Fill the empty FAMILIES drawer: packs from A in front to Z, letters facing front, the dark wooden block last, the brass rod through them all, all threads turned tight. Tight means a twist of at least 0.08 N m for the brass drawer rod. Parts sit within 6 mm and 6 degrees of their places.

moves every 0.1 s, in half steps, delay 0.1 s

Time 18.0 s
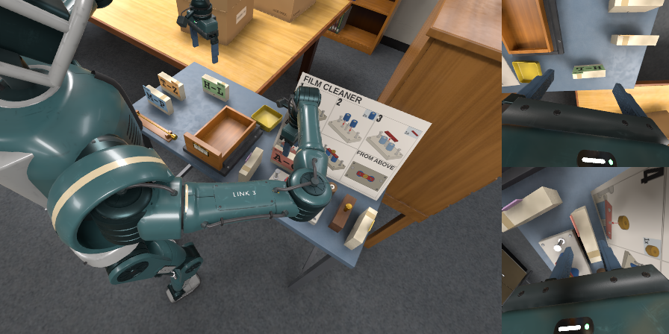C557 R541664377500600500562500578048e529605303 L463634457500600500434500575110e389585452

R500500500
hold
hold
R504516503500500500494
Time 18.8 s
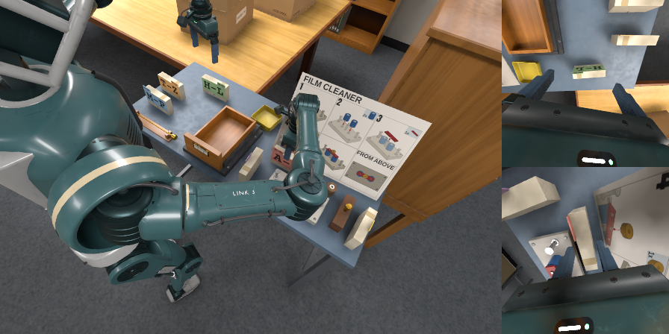C557 R542672377500600500556500583042e528608304 L463634457500600500434500575110e389585452

R500538500
R500522500
hold
R500500500
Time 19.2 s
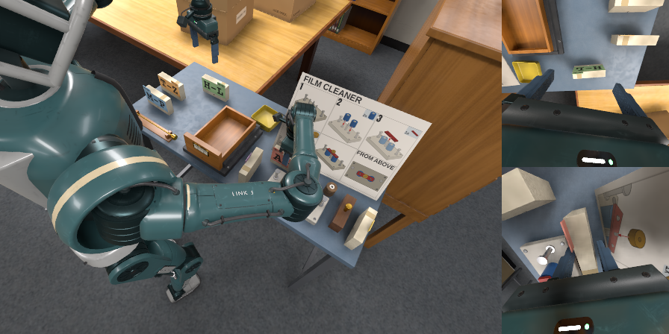C557 R542679377500600500556500583042e527612305 L463634457500600500434500575110e389585452

R500500500500500500460
R500500500500500500460
R500500500500500500460
hold
hold
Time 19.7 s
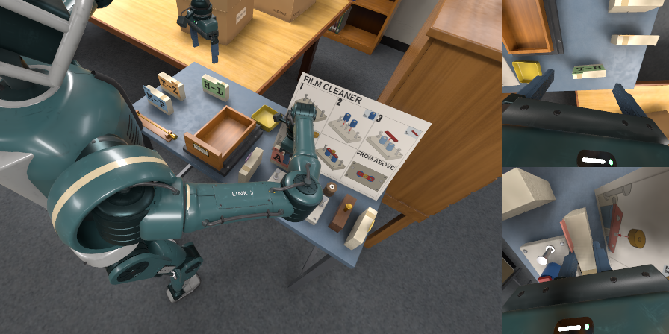C557 R542679377500600500556500583027e527612305 L463634457500600500434500575110e389585452

hold
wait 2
R500480500
R500454500
R502420502
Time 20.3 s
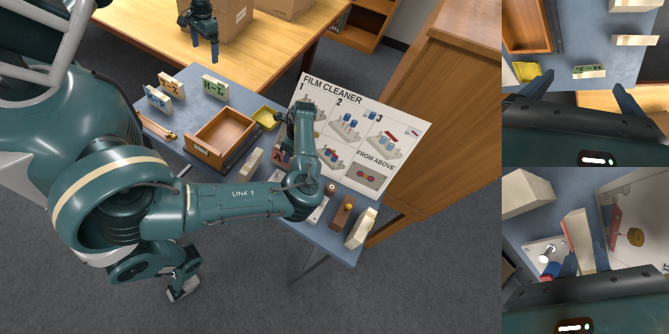C557 R542676377500600500556500583027e527611305 L464634457500600500434500575110e389585452

R496402501
R481398505498502500500
R458410508494502501500
R427440513492500501500
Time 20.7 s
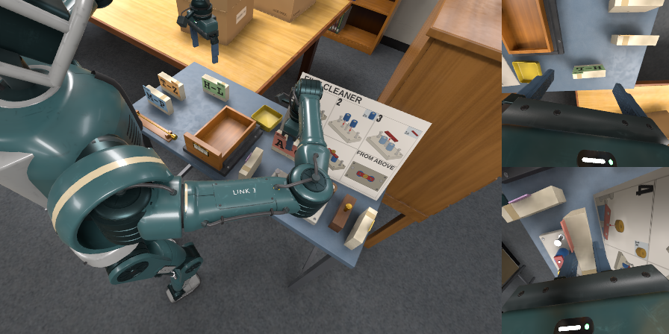C557 R540657378500600499556501583027e529603304 L464634457500600500434500575110e389585452

R404468518490500502500 L500500502
R394484520488500502500
R392486520488502502500
R392486520488502502500
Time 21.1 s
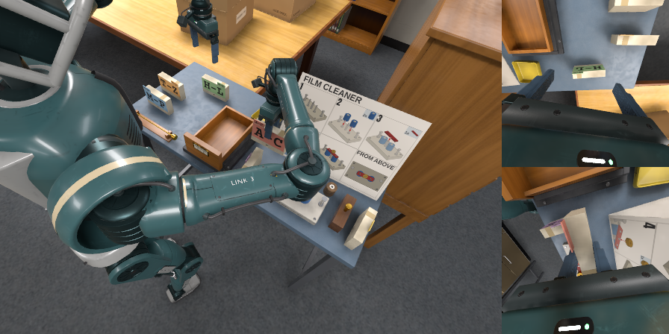C557 R519650382499600491556508582027e527600311 L463634457500600500434500575110e389585452

R392486520488500502500e476480561
R392486520488500500500e472470564
R394486520488502500500e468462566
R394486520488502502500e461466567 Le498500500
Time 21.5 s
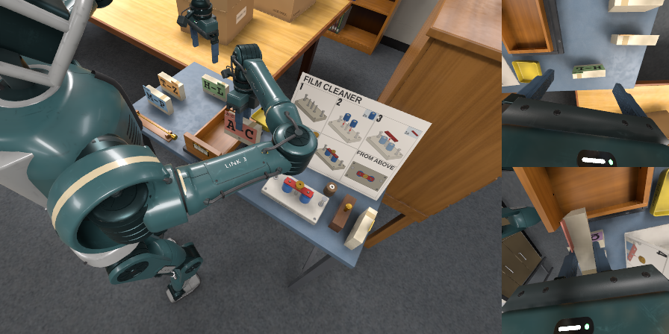C557 R496647386498598482557516581027e523596323 L464634457500600500434500575110e389585452

R396492518488502502500e456484566
R413514515490500502500e459506556
R438536511494500501500
R467546505
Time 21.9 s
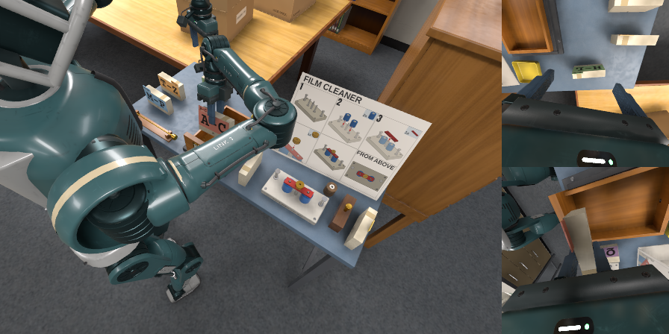C557 R476648389496596473557524578027e514593337 L463634457500600500434500575110e389585452

R488544502
R498526502500500502500
hold
hold
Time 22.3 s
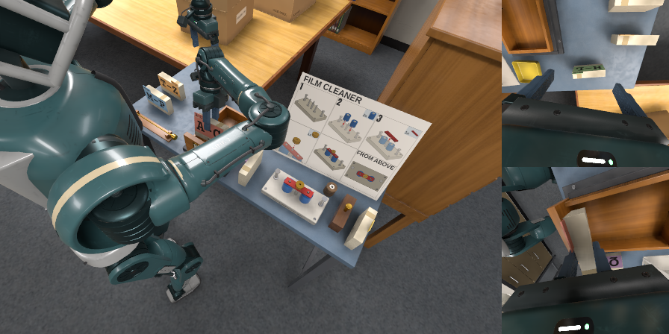C557 R473656390495596473557525578027e511597340 L464634457500600500434500575110e389585452

hold
R497508495500500498500
R491516491
R489520490
R491518493
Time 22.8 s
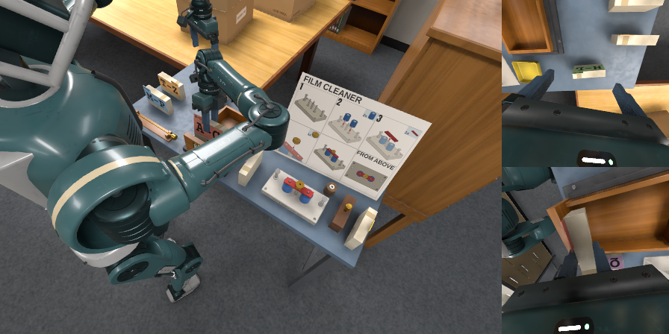C557 R472657389496596473557524578027e511598339 L463634457500600500434500575110e389585452

R492514497
R494506501
R496506501501500504500
R500512500505500507500
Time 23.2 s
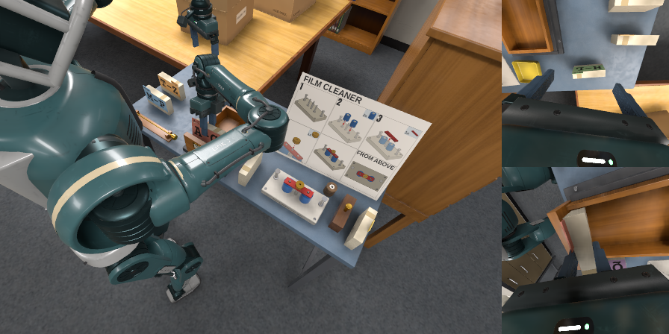C557 R470660388496596473558525578027e511600340 L463634457500600500434500575110e389585452

R505520497507500509500
R505528497506500511500
R505534495506500511500
R503534494505500509500
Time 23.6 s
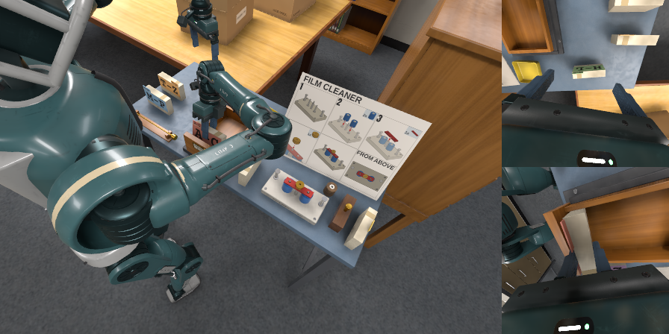C557 R471665388490597477556525579027e513603336 L463634457500600500434500575110e389585452

R501526494
R499516496502500500500
R498508498
R498504498
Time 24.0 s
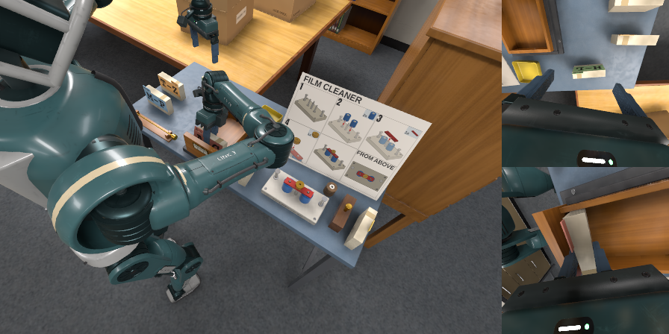C557 R471670387486597479555525580027e515607334 L463634457500600500434500575110e389585452

R500502500
hold
hold
R500500500
R500500500500500500510
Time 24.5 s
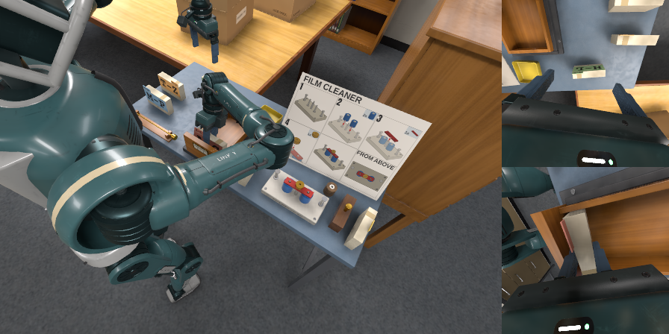C557 R471671387486597479555525580027e515607333 L463634457500600500434500575110e389585452

R500500500500500500505
hold
hold
R500498500
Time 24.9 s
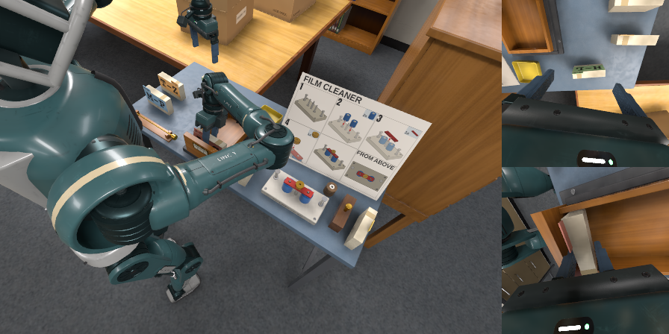C557 R471671387486597479555525580032e515607333 L463634457500600500434500575110e389585452

R500480500
R502456498500500500515
R513432494500504500500
R529424484500510498500
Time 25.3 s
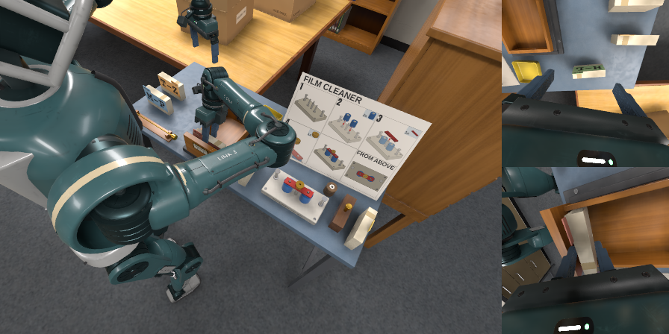C557 R472665386486597480555524580038e515605333 L463634457500600500434500575110e389585452

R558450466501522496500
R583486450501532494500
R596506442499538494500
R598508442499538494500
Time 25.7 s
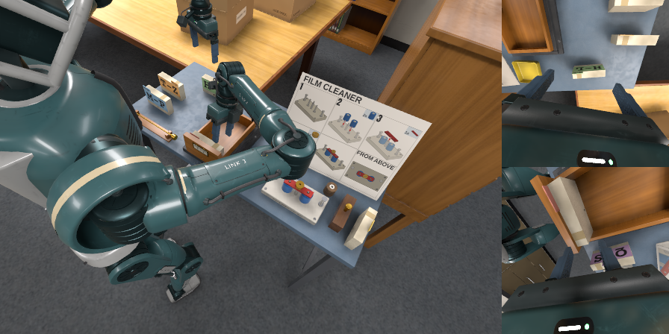C557 R485657378486598483569522569047e523599322 L463634457500600500434500575110e389585452

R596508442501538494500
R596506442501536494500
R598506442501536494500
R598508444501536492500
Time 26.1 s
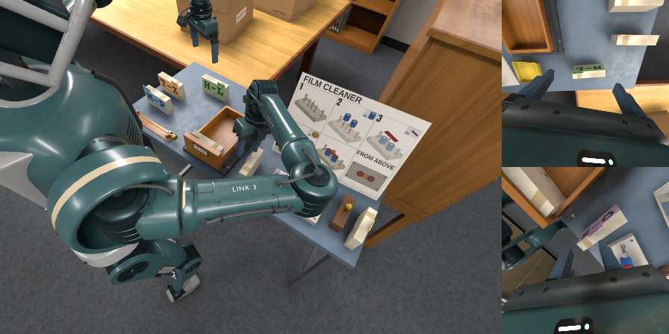C557 R506658366486598487586518547047e529598303 L463634457500600500434500575110e389585452

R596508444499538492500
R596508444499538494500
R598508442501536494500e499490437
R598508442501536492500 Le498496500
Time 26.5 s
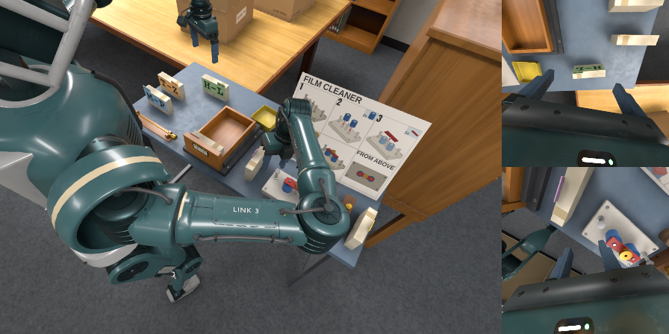C557 R527660354488599491597514521047e531598286 L463634457500600500434500575110e389585452

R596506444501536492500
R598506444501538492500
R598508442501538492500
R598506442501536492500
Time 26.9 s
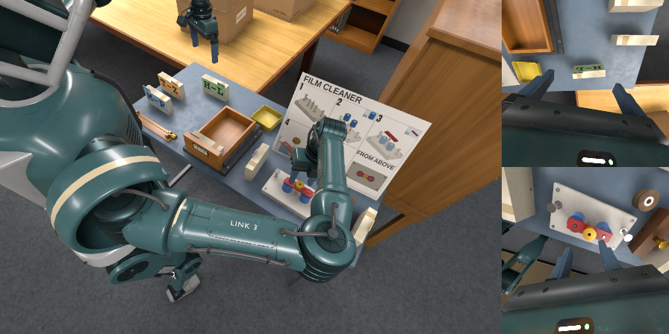C557 R548661342491599496599509494047e530596275 L463634457500600500434500575110e389584452

R596506442501536494500
R598506444501536494500
R598506444501538492500
R598506444499538492500
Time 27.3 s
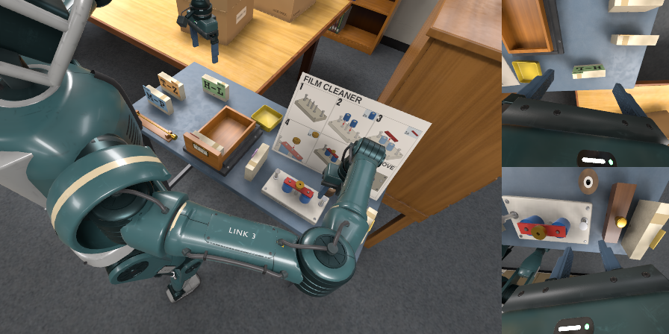C557 R569663329494600498594505467047e529597270 L463634457500600500434500575110e389584452

R598506444499536492500
R591506449501534492500
R573506459501526494500
R551504473501518494500
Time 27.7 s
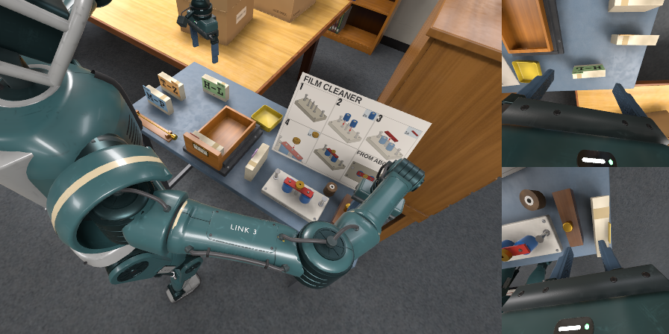C557 R589664317498600500583501444047e529598273 L463634457500600500434500575110e389584452

R526500488501510496500
hold
hold
hold
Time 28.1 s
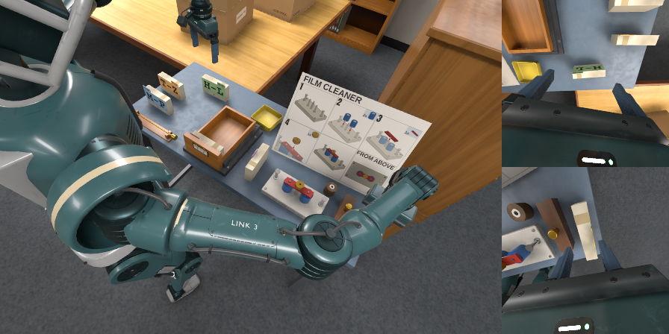C557 R593664315500600500579500439047e530599276 L463634457500600500434500575110e389584452

R507516505498500500494
R515534508
R513548508
R507552505500498500500
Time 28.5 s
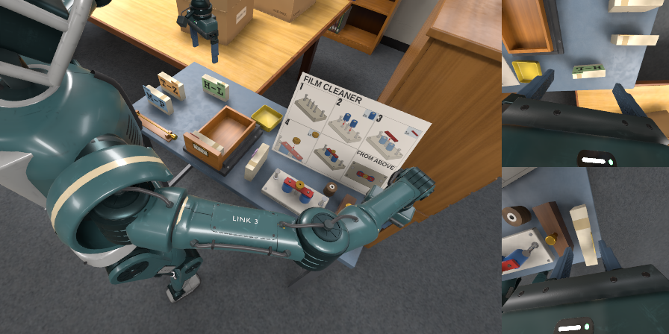C557 R595669316500600500579500439047e530601280 L463634457500600500434500575110e389584452

R502550500
R502540500
R500522500
R500508500
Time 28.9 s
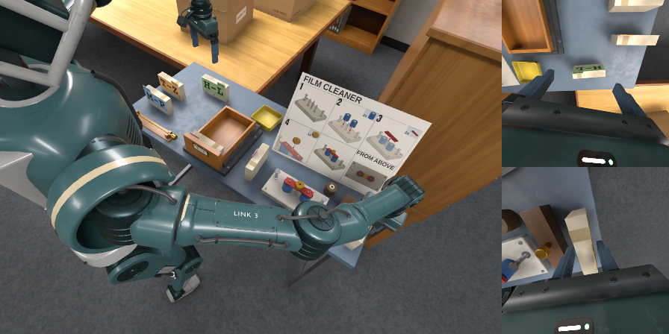C557 R596679316500600499579500439041e530606286 L463634457500600500434500575110e389584452

R500500500
R500500502500500500460
R500500500500500500460
R500500500500500500460
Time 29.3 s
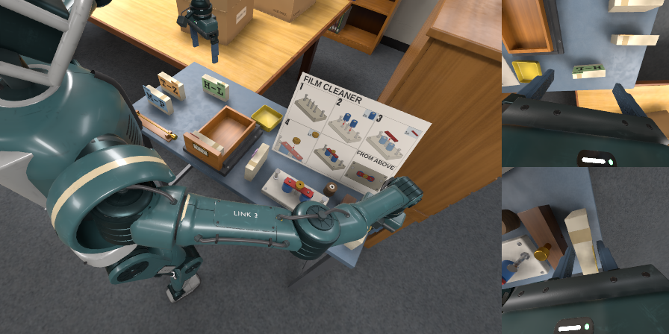C557 R596679316500600499579500439037e530607286 L463634457500600500434500575110e389584452

R500500500500500500467
hold
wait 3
R500478500
R500454500
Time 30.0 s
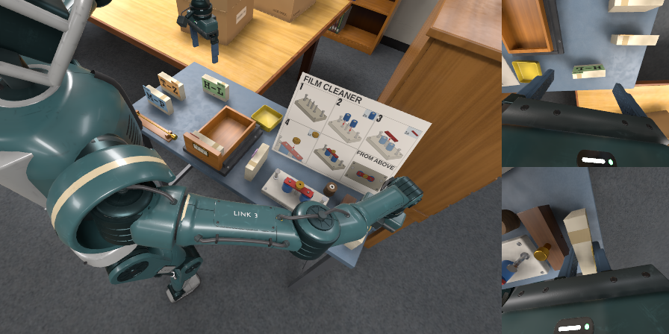C557 R596679316500600499579500439027e530607286 L463634457500600500434500575110e389584452

R500422500
R498402502500502500500
R484398510498506500500
R464410523496514499500
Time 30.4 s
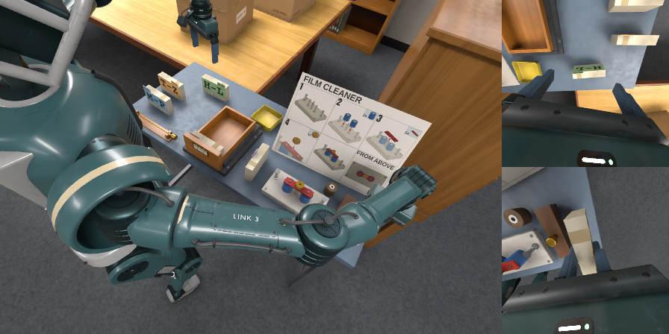C557 R596664316500600499579500439027e530600281 L463634457500600500434500575110e389584452

R439444539496522501500
R419474552494530501500
R408492559493534503500
R405494562493534503500e500490500 Le498500500
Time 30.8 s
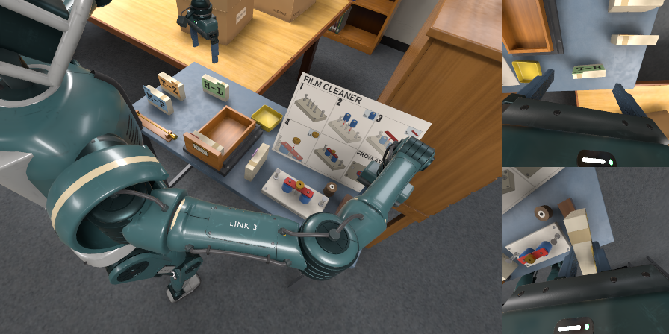C557 R584651324500600496569498428027e530594275 L463634457500600500434500575110e389584452

R407494563494534501500
R405494562494534501500
R405494562494534501500
R405494562493534503500
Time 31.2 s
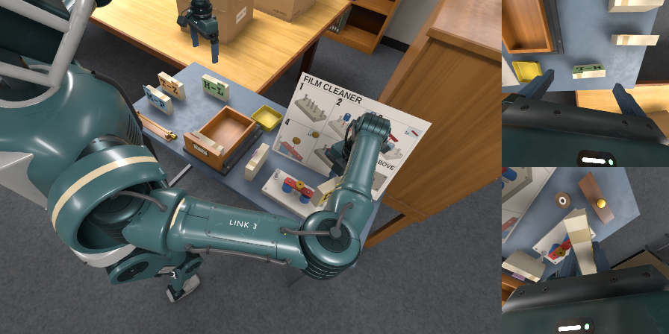C557 R564650337497600492549495413027e530592275 L463634457500600500434500575110e389584452

R407494563493534503500 L500500500
R407492563494534501500
R407492563494534501500e502492551 Le500502500
R405492562494534501500
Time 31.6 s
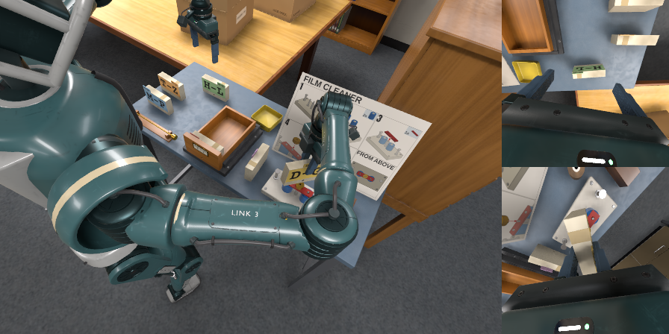C557 R544649350493599489526491404027e531592283 L464634457500600500434500575110e389584452

R408492561494534501500
R408494561494534501500
R407494563494534501500
R405494562494534501500
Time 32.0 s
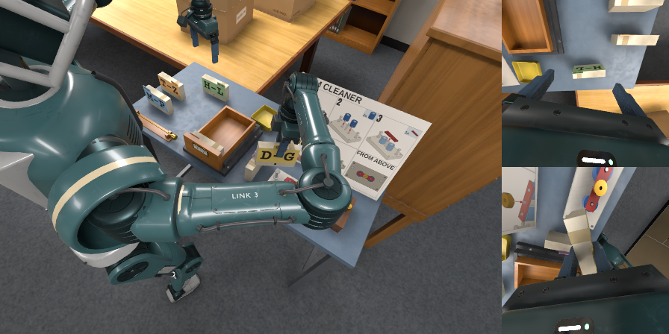C557 R524648363488598487502487401027e531591296 L464634457500600500434500575110e389584452

R405492562494534501500
R405492562494534501500
R407492563496534501500
R407494563496534501500
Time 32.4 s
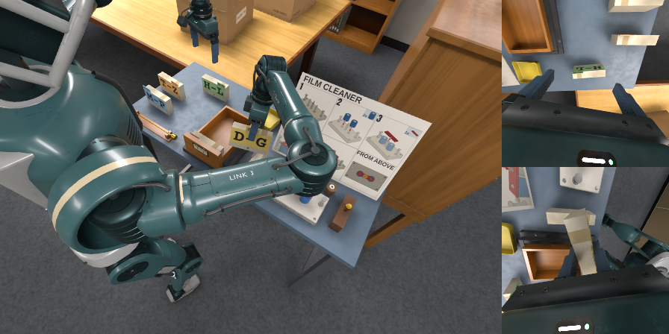C557 R504646377483597485478482404027e527591311 L464634457499600500434500575110e389584452

R407494563494534501500e467494572
R410498561494534501500e463492569
R428518550496528501500
R448540535498520502500
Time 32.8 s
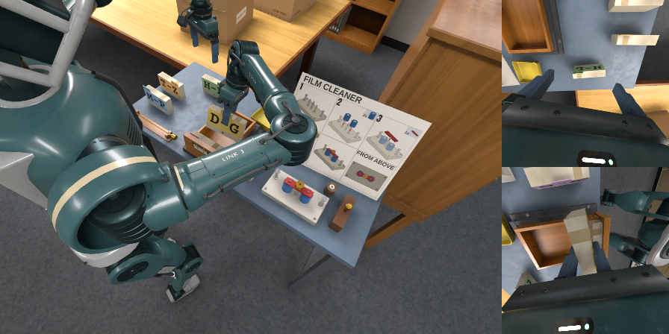C557 R484645390478596485455477414027e520590327 L464634457500600500434500575110e389584452

R473550518
R491544507
R498526500
hold
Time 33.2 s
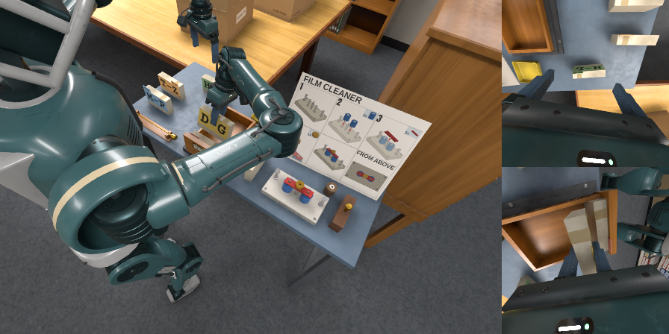C557 R477655395476596486448475418027e517595333 L464634457500600500434500575110e389585452

hold
hold
R501508496502502502500
R502516490505502505500
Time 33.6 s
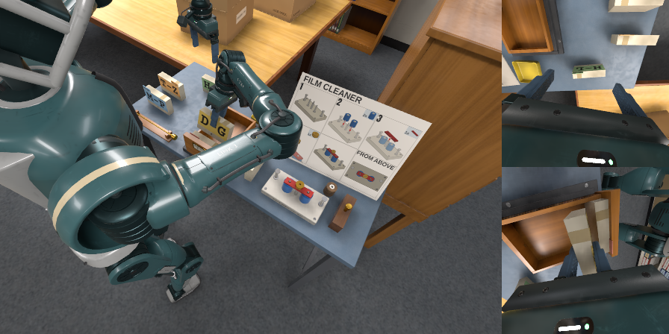C557 R477656395476596486448475418027e517596333 L464634457500600500434500575110e389585452

R500520488
R500518490
R501512492
R505506495
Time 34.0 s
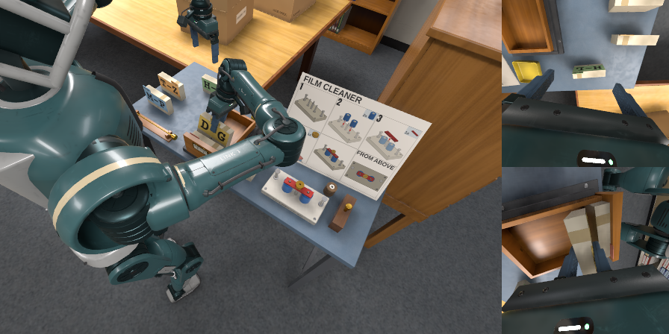C557 R477660393474596489448476418027e519598330 L464634457500600500434500575110e389585452

R502506498499500496500
R498512500495500491500
R497518504494500489500
R495526503493500491500
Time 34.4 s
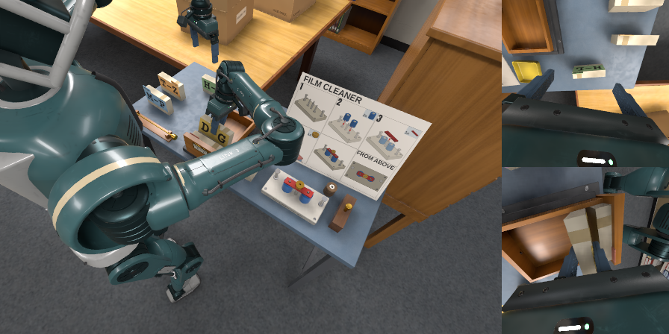C557 R477662392478597487447477419027e518599331 L463634457500600500434500575110e389585452

R493532503493500491500
R494534501495500493500
R494526499497500495500
R496516497
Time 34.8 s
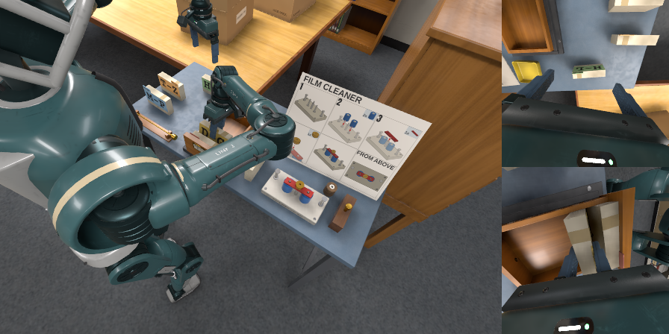C557 R476669393483597482445476420027e515601335 L463634457500600500434500575110e389585452

R498508498
R498506498
hold
hold
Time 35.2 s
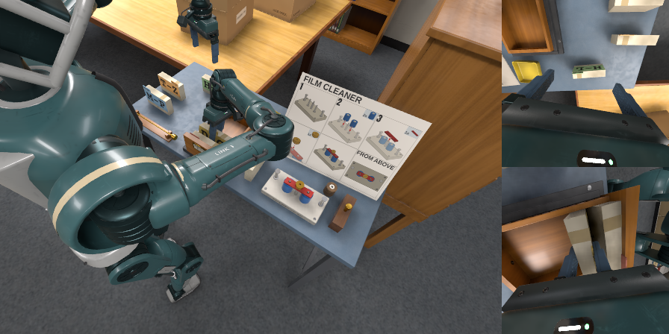C557 R476671392484597482445476420027e514602335 L464634457500600500434500575110e389585452

R500502500500500500510
R500502500500500500505
R500500500
hold
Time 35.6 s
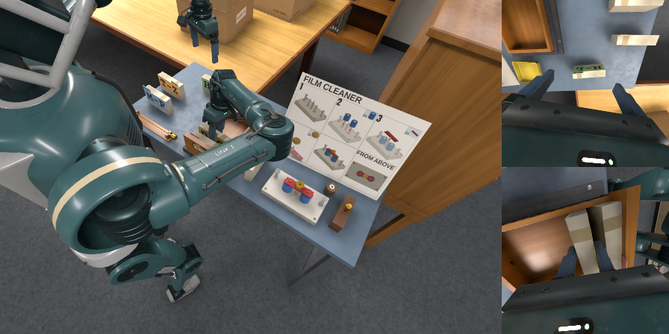C557 R475671392484597482445476420032e514602335 L463634457500600500434500575110e389585452

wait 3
L504504503500502498500
L511510506503504494500
L519516509507506493500
L527522510510510489500
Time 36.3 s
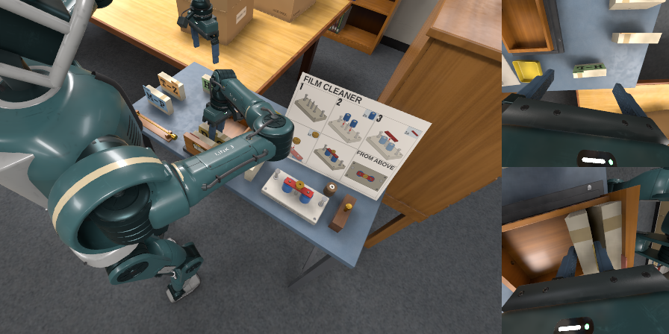C557 R475671392484597482445476420032e514602335 L465635458501600501435500576110e389585452

L536528514514514486500
L544532515517518484500
L552534516519522481500
Re500498500 L560538517522526477500e510534500
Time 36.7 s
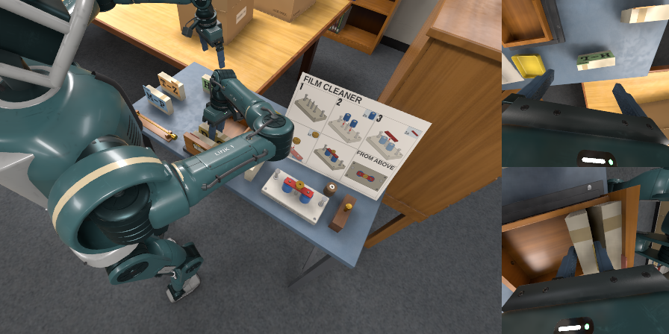C557 R475671392484597482445476420032e514602335 L472641461511599510443498582110e391588452

Re500496500 L567538514524530475500e510540500
L571538509528536474500e510540498
L579536500531540470500e509540497
L582532490533546469500e509548495
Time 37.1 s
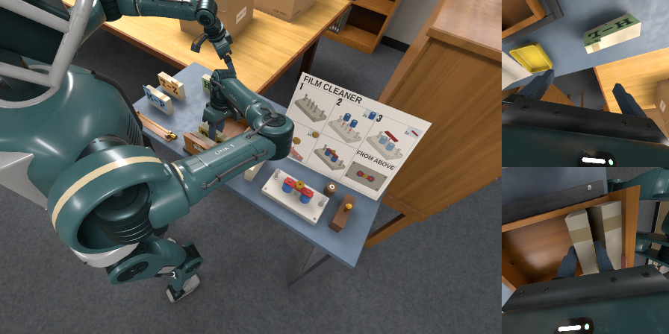C557 R475671392484597482445476420032e514601335 L486649464531593522462491592110e394595452

L584526480537550467500e507554493
L586520467540554464500e507554491
L582510456542558462500e503552490
L576490453546560461500e502548490
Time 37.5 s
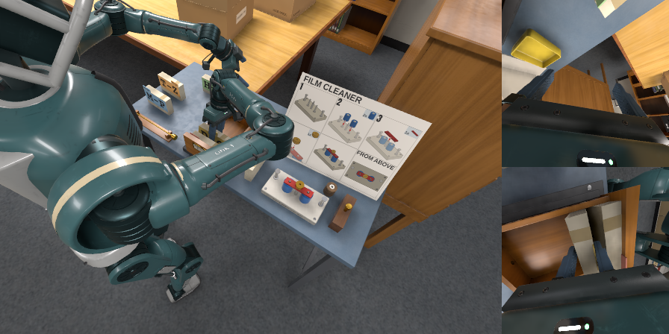C557 R475671392484597482445476420032e514601335 L503655460560575528492471595110e396606450

L567464458553558458500e495534493
L555436472559556456500e492514499
L542408490567554458500e487494504
L526390502575552459500e485478508
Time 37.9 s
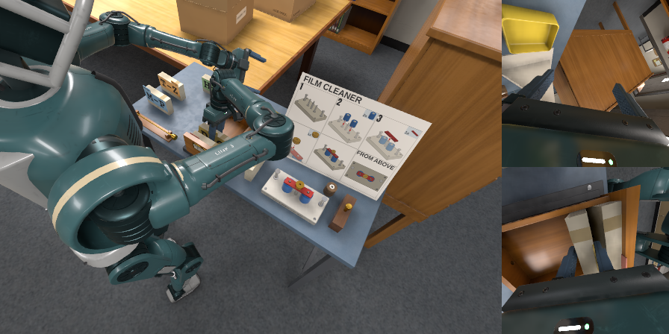C557 R475671392484597482445476420032e514601335 L518648451588544518517437575110e396612449

L510384502578552463500
L493394495579554470500
L481416481583556476500
L472444469586558481500e487476506
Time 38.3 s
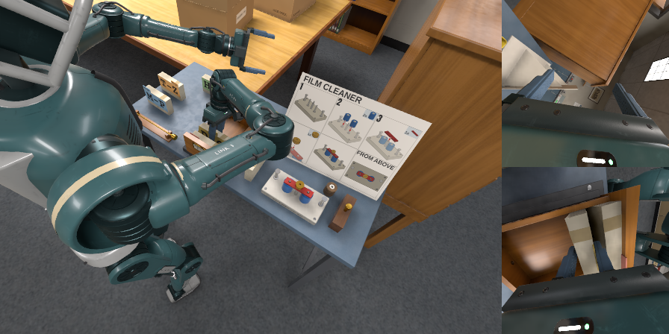C557 R475671392484597482445476420032e514601335 L521626451599515497515404521110e392606451

L468474457585560487500e493486503
L467504452582558494500e498488502
L467526454579556500500e508496499
L463546464576554504500e510504498
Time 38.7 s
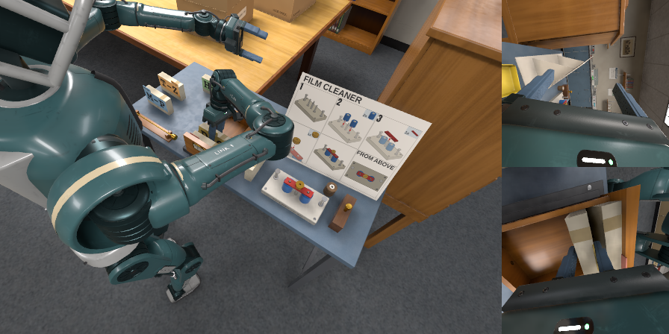C557 R475671392484597482445476420032e514602335 L514619443591518464501410457110e390601452

L459560480571552509500e512500498
L456570495569548515500e510500498
L454568511564544518500e513504496
L449566527559540521500e513506496
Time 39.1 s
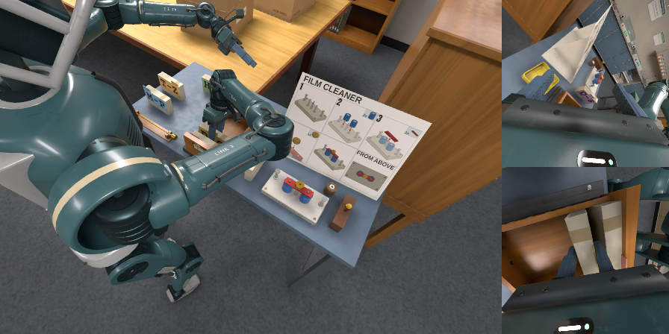C557 R475671392484597482445476420032e514602335 L506631438572548449481444420110e392601451

L445564540557536525500e510500498
L444558550553532526500e510498500
L445548556548528528500e510502498
L445540558544524529500e509502497
